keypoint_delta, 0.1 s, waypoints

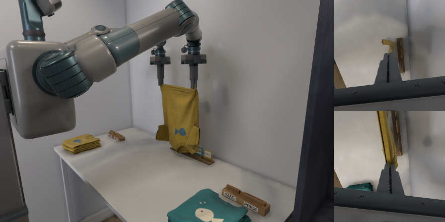R 141 129 1148, 0 100 0, 92 0 40, 3. L -40 131 1349, 0 100 1, 74 0 67, 2. Base. Camera 582, 0 22 98, 100 2 0

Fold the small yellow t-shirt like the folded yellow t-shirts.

R502500500503501500494501496 L500500501502500503496500497 B500500500
